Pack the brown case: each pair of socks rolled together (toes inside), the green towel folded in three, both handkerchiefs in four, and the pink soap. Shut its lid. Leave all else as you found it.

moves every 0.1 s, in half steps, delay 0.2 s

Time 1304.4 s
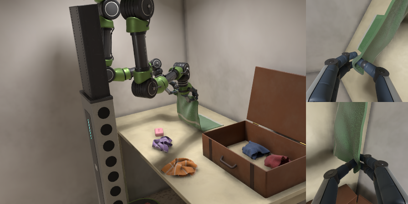C518 R549649697549573549551431552000t500494645i512507648m488505648e479599609 L524650745569568525459565435000t500504644i512492647m488495647e416597701

R454548478494500505500 L454548476495498510500
R465536483 L465534483
L481518490498500504500
hold
hold
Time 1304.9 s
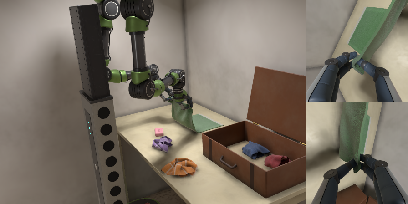C518 R540659693546576545554435554000t500494645i512507648m488505648e477599605 L515659741564573523456560433000t500504644i512492647m488495647e412596699

hold
hold
R498498498
hold
hold
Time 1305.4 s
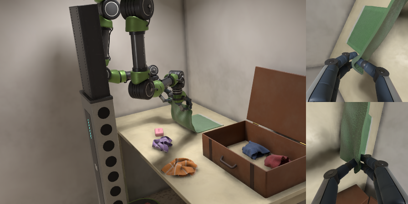C518 R540659693546577545554436554000t500494645i512507648m488505648e477599605 L515659741564574523455559433000t500504644i512492647m488495647e412596699

L498498498
hold
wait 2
Re500510500 L498498500e498510498
R498496500e500520500 Le496520498
Re500532500 Le496530498
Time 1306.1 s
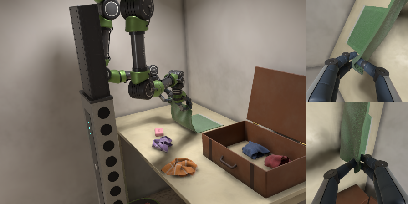C518 R540659693546577545554436554000t500494645i512507648m488505648e477599605 L515659741564574523455559433000t500504644i512492647m488495647e412596699

Re500540500 Le496538498
Re500546500 Le496544498
Re500550502 Le496550498
Re502552502 Le498552498
R500498498e502552504 Le498552500
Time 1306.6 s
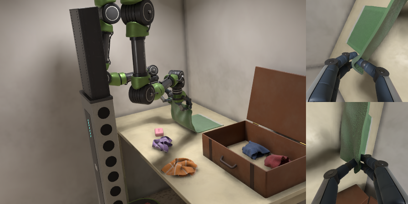C518 R540659693546577545554436555000t500494645i512507648m488505648e477607604 L515659741564574523455559433000t500504644i512492647m488495647e411604699

R500500498e502550504 Le500550500
Re504544504 Le500544500
Re504536504 Le502536500
R498500500e502528504 L498500498e502528500
hold
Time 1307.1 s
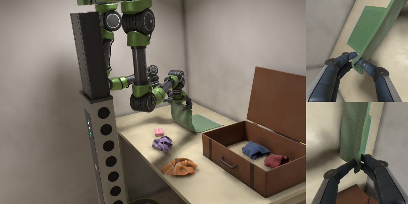C518 R540659693546577545554436555000t500494645i512507648m488505648e477615605 L515659741564574523455559433000t500504644i512493647m488495647e411612699

hold
hold
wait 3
R488514495 L488514499498504502500
R479530492502500500500 L478528498498508504500
R471542490500500502500 L470540494498508506500
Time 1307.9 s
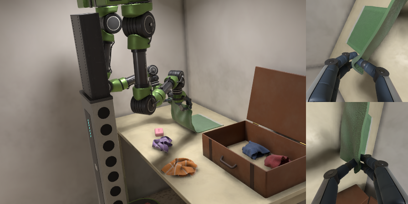C518 R540659693546577545554436554000t500494645i512507648m488505648e477618605 L515659741564574523455559433000t500504644i512492647m488495647e412615699

R467544485498500504500 L469544487498504506500
R469544485496500506500 L469544485495500508500
R471542486496500506500 L471542486495498508500
R489540493496498506500 L488538495495500510500
R508534503494498505500 L508534505495502510500
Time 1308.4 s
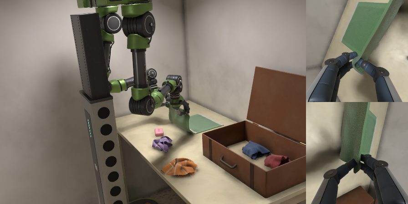C518 R535666691544578545555437555000t500494645i512507648m488505648e475618602 L510667739562576519451556433000t500504644i512492647m488495647e410614697

R523530512493500507500 L523530512495504510500
R531528515493500507500 L531528517493504509500
R533526517493500507500 L533524517493502509500
R535522517493500507500 L535522517495502510500
R535520517493500507500 L535518517495502510500
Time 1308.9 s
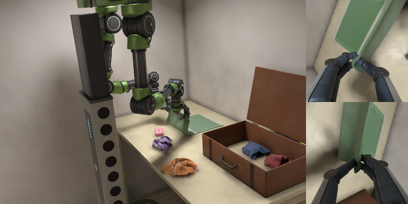C518 R536674692540582541558442558000t500494645i512507648m488505648e478619607 L512674740556581515446550432000t500504644i512493647m488495647e416616701

R537518517493500507500 L535518517495504510500
R535518517493500507500 L535518519495504510500
R535520517491500507500 L537520519495504510500
R539526519491500507500 L539526519493502511500
R542532522489500509500 L541532519493502513500
